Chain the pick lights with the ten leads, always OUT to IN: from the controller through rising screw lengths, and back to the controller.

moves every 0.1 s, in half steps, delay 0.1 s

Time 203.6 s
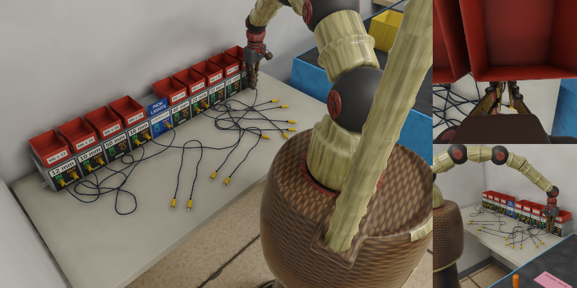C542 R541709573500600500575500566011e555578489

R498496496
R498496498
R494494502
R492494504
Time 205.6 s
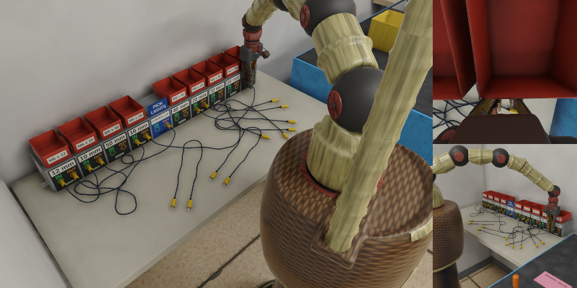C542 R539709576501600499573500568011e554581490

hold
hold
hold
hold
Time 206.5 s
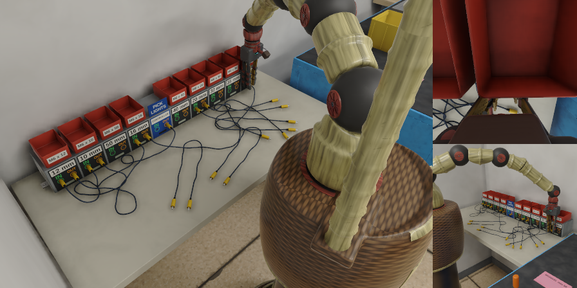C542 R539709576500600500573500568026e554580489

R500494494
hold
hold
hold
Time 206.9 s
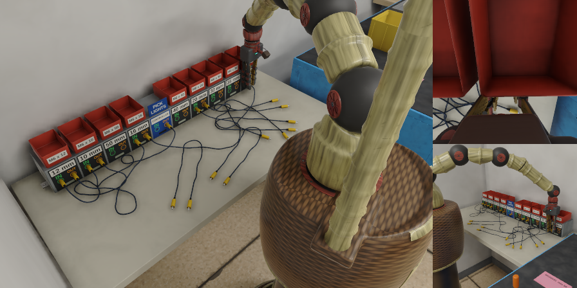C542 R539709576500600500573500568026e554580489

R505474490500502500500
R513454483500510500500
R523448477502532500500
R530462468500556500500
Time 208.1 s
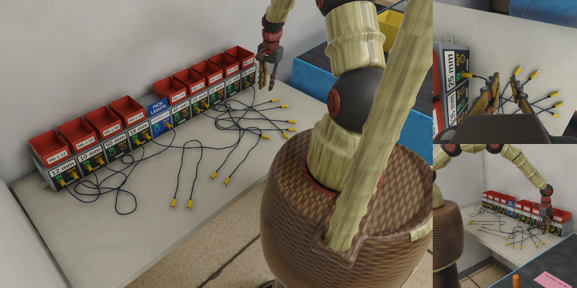C542 R556702560500600500574500433026e563561483

R530502472500580500500
R519500481500554500500
R509498489498528500500
hold
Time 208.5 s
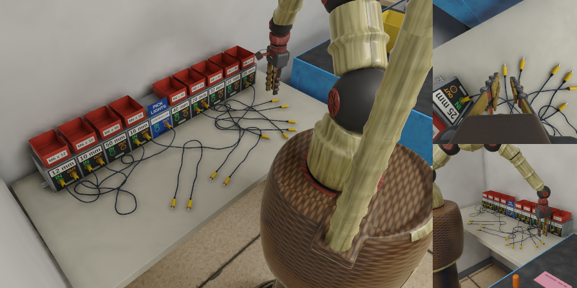C542 R562703555500600500531500405026e566558481

R500496498500500500500
hold
hold
R500512496
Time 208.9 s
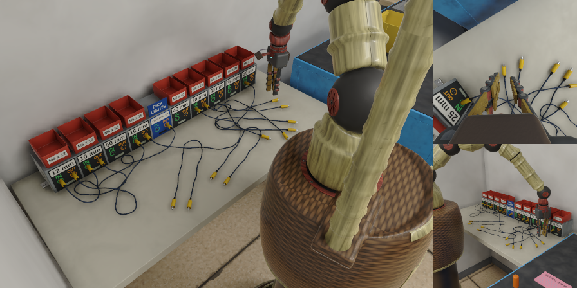C542 R562704555500600500530500405026e566559481

R500530498500498500500
R500550498
R498554500502498500474
R500546496
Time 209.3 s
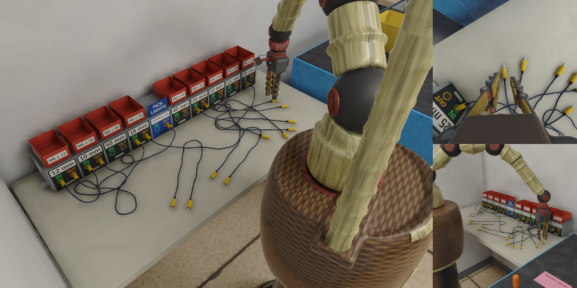C542 R561711555500600499531500405026e566563483

R500528496
hold
R500500496500500500500
hold
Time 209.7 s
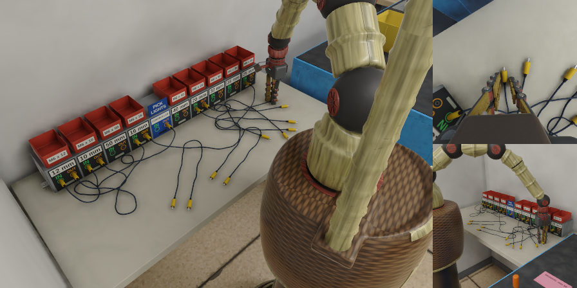C542 R561717555500600500531500405017e566569485

hold
hold
hold
R500476498500492500500
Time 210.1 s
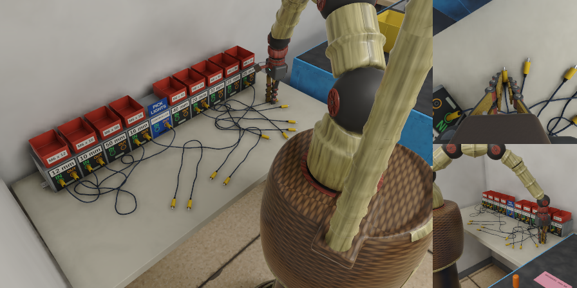C542 R561717555500600500531500405011e566569485

R500454498500482500500
R500430502500466500500
R498426502500450500500
R495444516500428500500
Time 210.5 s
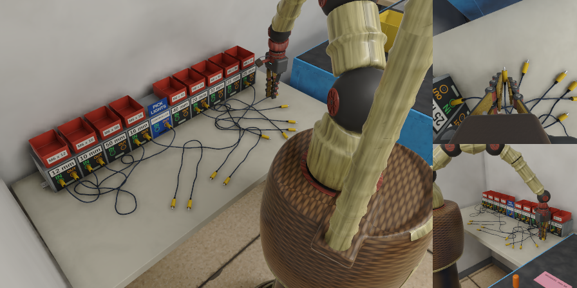C542 R561708556500600500547500412011e566563483

R490472529500410500500
R488494537498398500500
R486498541500392500500
R486498539502390500500
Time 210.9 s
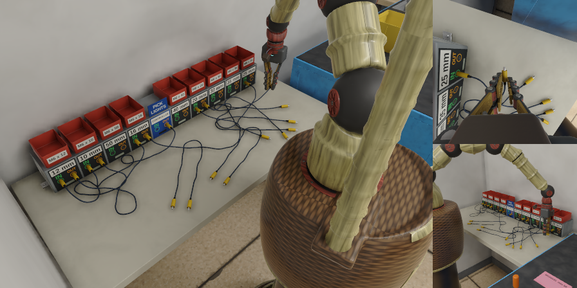C542 R559703562500600499591500459011e565562484

R486496539502390500500
R484498539502392500500
R480504541502398500500
R474514544502420500500
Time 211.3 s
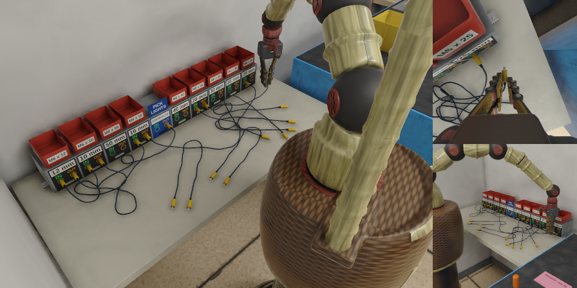C542 R556704571500600499594500534011e564569487

R470520542502444500500
R474520532502468500500
R481512519502484500500
R490502507502494500500
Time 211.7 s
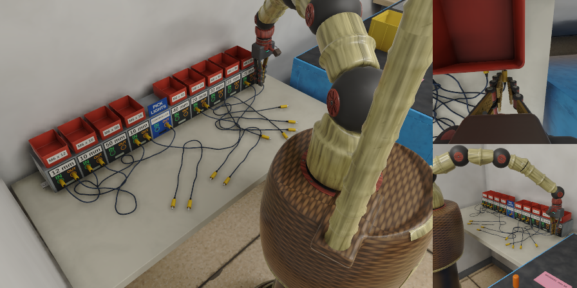C542 R550708580500600499576500565011e561581491

hold
hold
hold
hold
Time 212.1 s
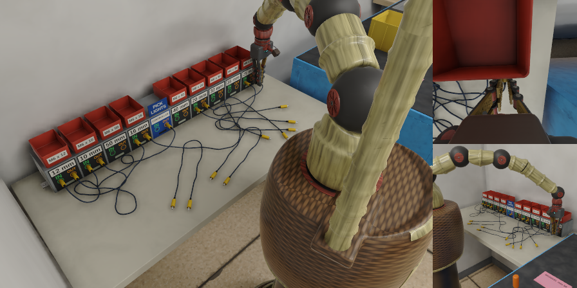C542 R549709580500600500575500566011e560582491

hold
hold
R502494498
hold
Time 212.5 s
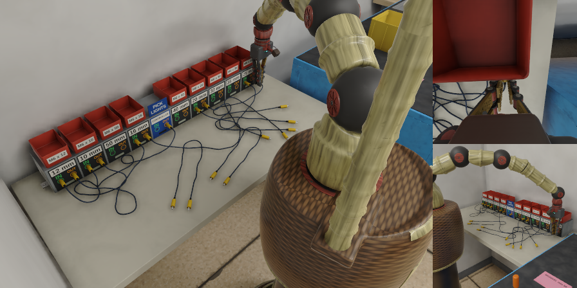C542 R549709580500600500575500566011e560583491

hold
hold
R496496500500496498500
R492496504498494498500
R490496507
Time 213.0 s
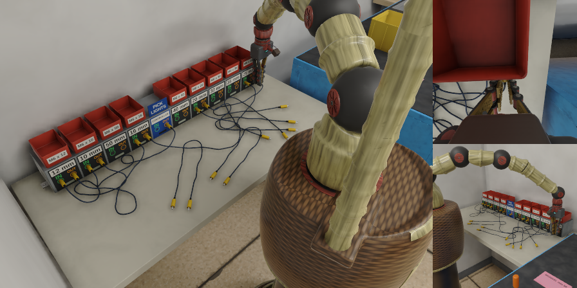C542 R549709581500600500574500567011e560583491

R492496506
R492494506
R492490508
R489490513504500502500
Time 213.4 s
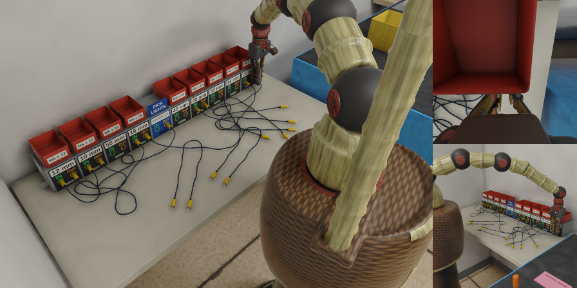C542 R548709582501600498573500568011e559587492

R487490515
R487490515506500502500
R485490517
R485488519506500504500
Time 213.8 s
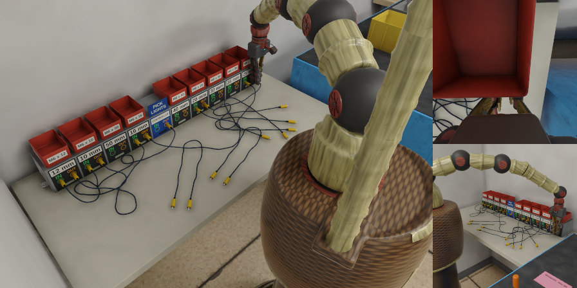C542 R547709583501600498573500568011e558589492

R487488519506500504500
R487486517
hold
hold
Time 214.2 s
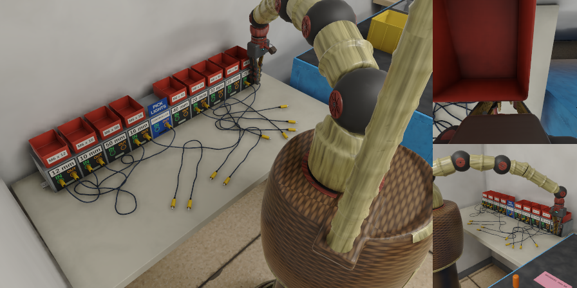C542 R547709584501600498573500568011e558591493

R494490506504500502515
R500494498502500500500
R502496498
hold
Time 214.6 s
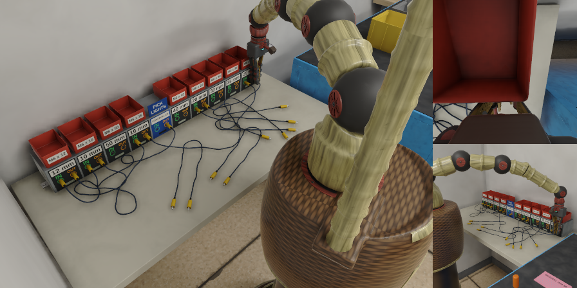C542 R547709584502600498573500568011e558590492

hold
hold
hold
hold
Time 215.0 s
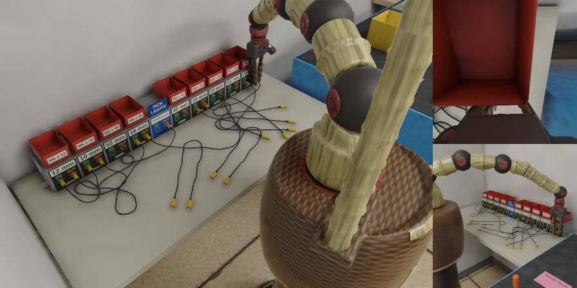C542 R546709584501600499573500568026e558589492

hold
hold
hold
R505476488500502500500
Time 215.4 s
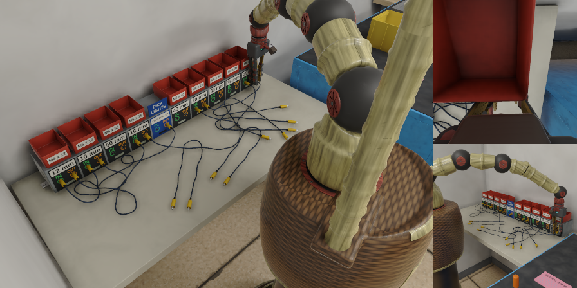C542 R547709584501600499573500568026e558588492

R513456479500508500500
R522448471502524500500
R530462458500544502500
R535480448500570502500
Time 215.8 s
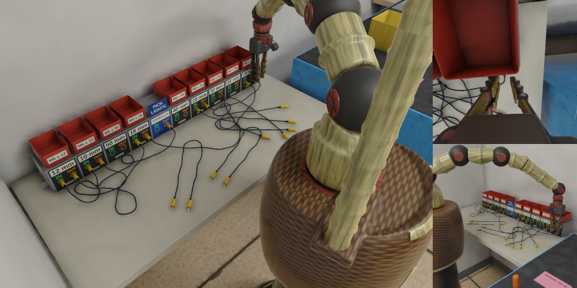C542 R550702580501600500581499559026e559579490

R539494444500592500500
R540502438500604500500
R542502437500606500500
R544502435500608502500
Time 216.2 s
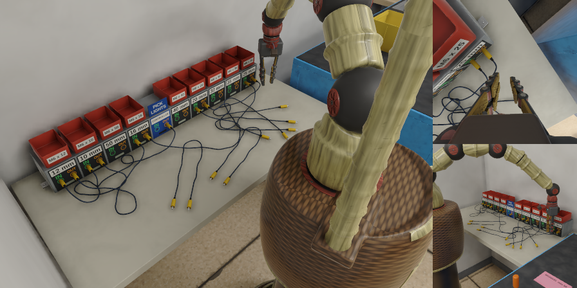C542 R558701568500600500600500498026e564567486

R542502433500608502500
R544502433498608500500
R542502435498606500500
R539502442500600500500
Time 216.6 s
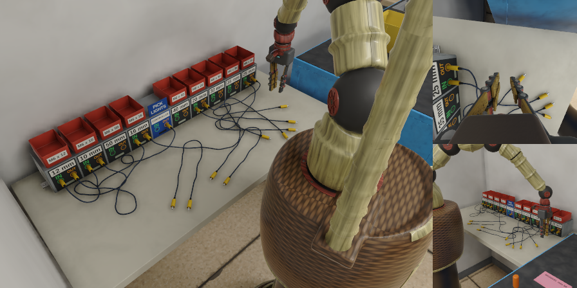C542 R567702555500600500570500429026e569559482

R535502448500588500500
R526500458498566500500
R518500473498546500500
R509498485500524498500
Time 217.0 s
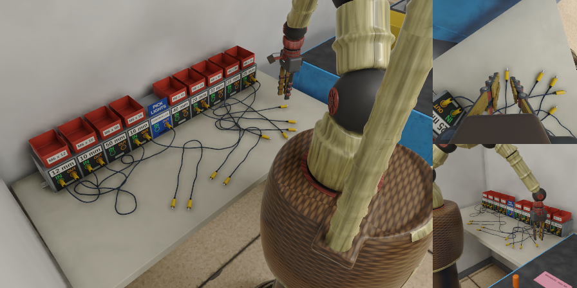C542 R573703546499600500521500402026e573554478

hold
R500496496500500500500
hold
hold
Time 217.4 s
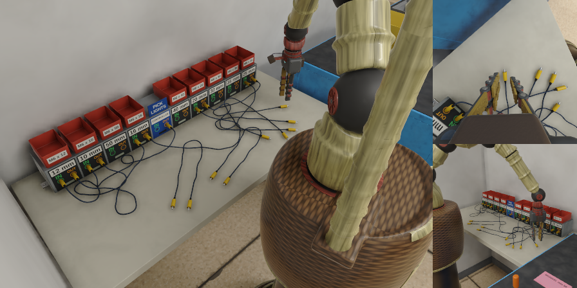C542 R574704545500600500515500401026e573553478

R486508495500498500500
R471522492500496500500
R471544492500496500500
R486554497500498500474
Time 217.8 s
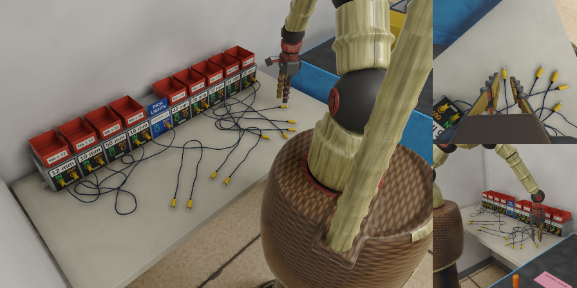C542 R570707544500600500516500401026e572555478

R496550496500498500500
R502532498
R502512498
hold
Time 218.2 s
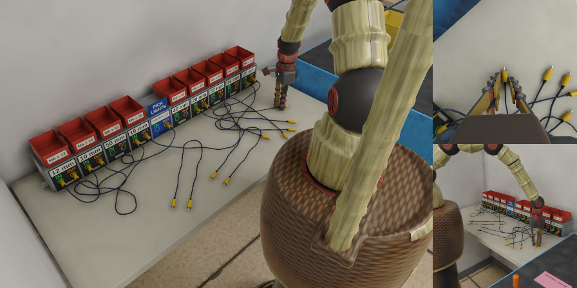C542 R569717545500600500517500402016e571562481

hold
hold
hold
R500478498500492500500
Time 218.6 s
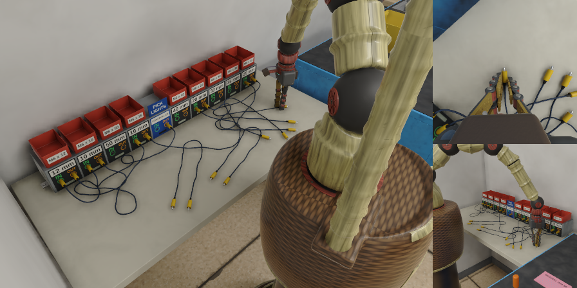C542 R569717544500600500517500402011e571563481

R500456498500482500500
R494434498500470500500
R482428493500456500500
R457444490500442500500
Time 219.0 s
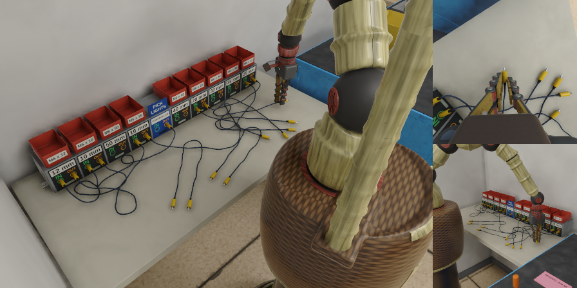C542 R568708544500600500533500405011e570557479

R433470486500430500500
R407492481498414500500
R391496482500402500500
R383498479500396500500
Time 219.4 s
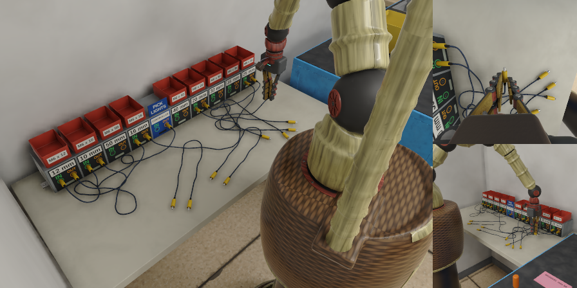C542 R553703542500600500577500436011e563552476

R382498477500394500500
R382498475500394502500
R382498477500396502500
R391500482500404502500
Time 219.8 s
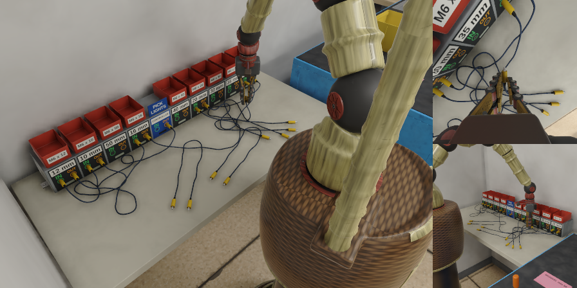C542 R528703537501600500600499507011e548552474

R403504492500414500500
R424514508500434502500
R443520521500454502500
R463518524500472502500
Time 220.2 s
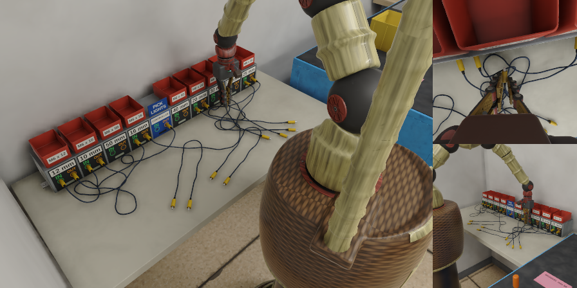C542 R510706538501600500581500558011e537556473

R479512517500484502500
R492504506
hold
R502494496502500500500
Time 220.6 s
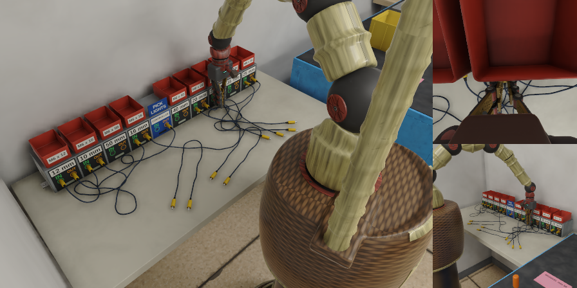C542 R505709541500600499575501566011e534562475

hold
hold
R494496504500498500500
R490496509498496498500
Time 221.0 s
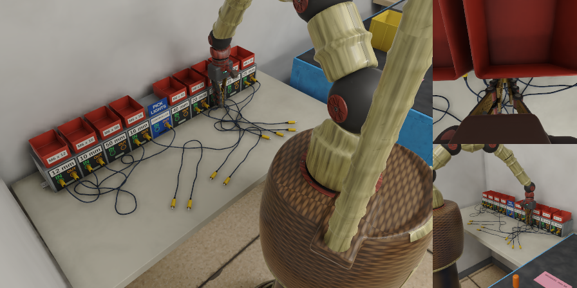C542 R505709541500600500575500567011e534562475

R488496509
R490496509
R492494506502500502500
R491492511
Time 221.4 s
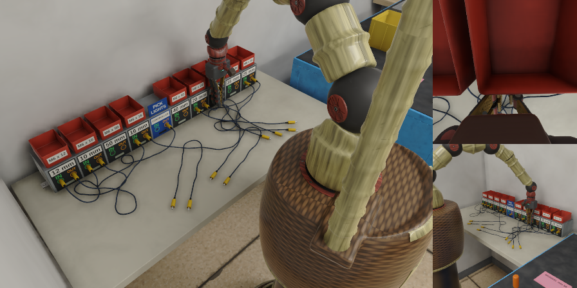C542 R504709543501600498573500568011e533564476

R489490515504500504500
R487490515504500502500
R487490517
R485490517506500504500
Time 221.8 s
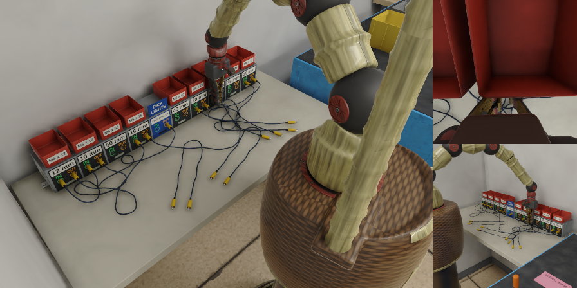C542 R503709544501600499573500568011e532565476

R487488515
R485486517
R485486519506500504500
hold
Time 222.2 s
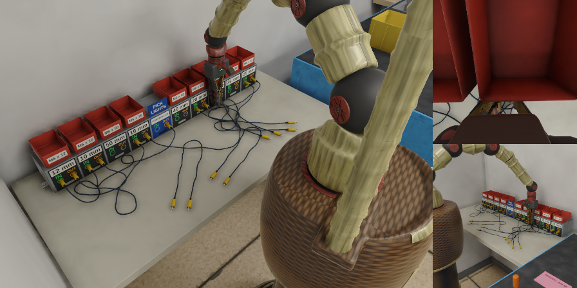C542 R502709545501600499573500568011e532566476

hold
R492492508504500502515
R500496500502500500500
R500496498
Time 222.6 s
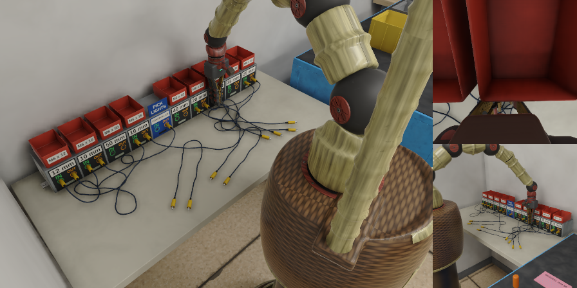C542 R502709545501600499573500568011e532566477

hold
R500496498
hold
hold
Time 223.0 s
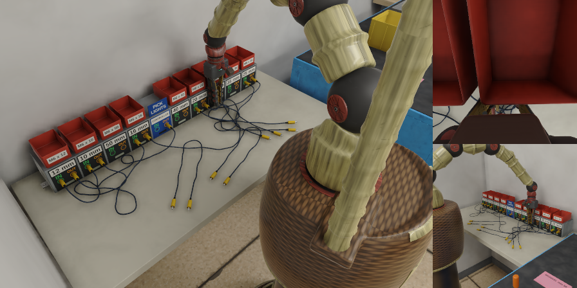C542 R502709545501600499573500568022e532565476

hold
hold
hold
hold
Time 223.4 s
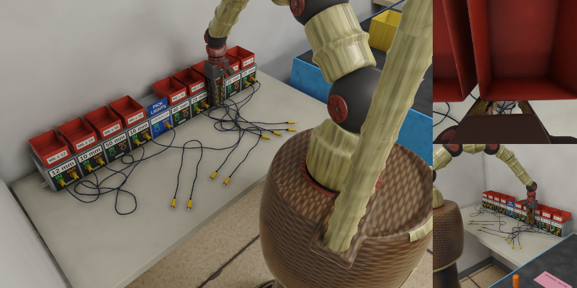C542 R502709545501600500573500568026e532565476

R507476490500504500500
R517454479500510500500
R528448466500530502500
R539464454500554500500
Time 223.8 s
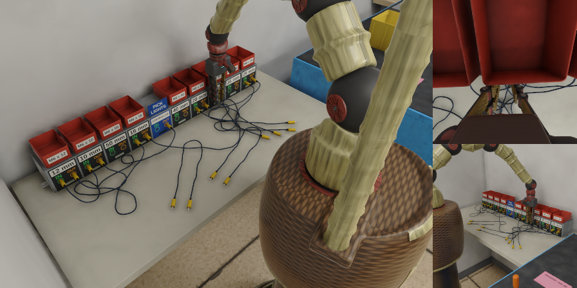C542 R504703543501600500577500564026e533560474

R549484445500584500500
R551496441500604500500
R554504437498614500500
R556502437498616500500
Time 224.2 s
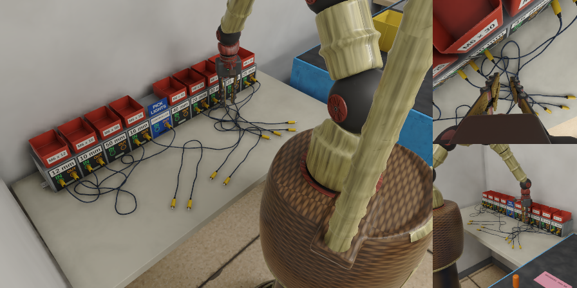C542 R514701531500600500600500508026e538550470

R558502437500618500500
R556502435500618500500
R556502433500618500500
R556500435500618500500
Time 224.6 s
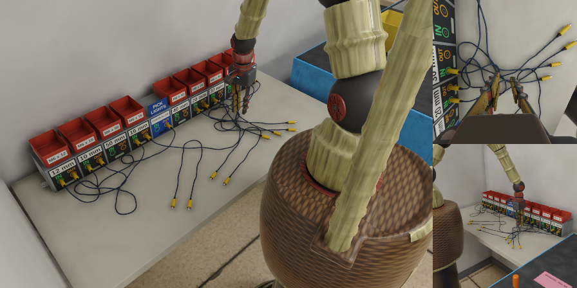C542 R526702519500600500572500431026e544544466

R556502435498616500500
R556502437498616500500
R553502439500610500500
R549502445500600500500
